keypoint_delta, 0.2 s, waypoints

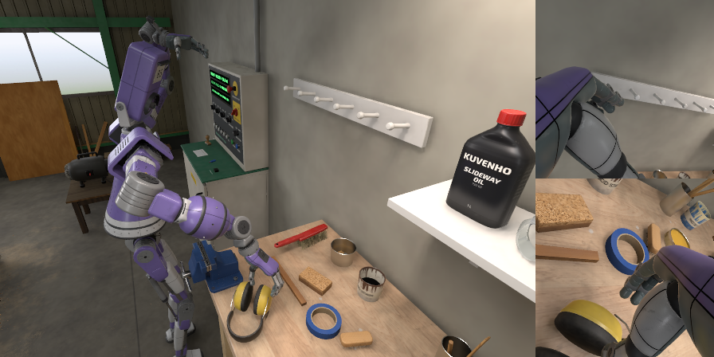R -16 747 680, -13 99 -10, 96 10 -25, 57, tips 15 11 124, 21 82 126, 4 83 125, -12 83 122. L -307 110 1297, 50 55 -67, -85 15 -50, 96, tips 15 12 123, 21 -106 124, 4 -106 125, -13 -107 122. Camera 861, 0 47 88, 100 0 0

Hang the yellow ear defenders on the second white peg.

R499556502505500499496499501t501500500i500501500m500500500r500500500
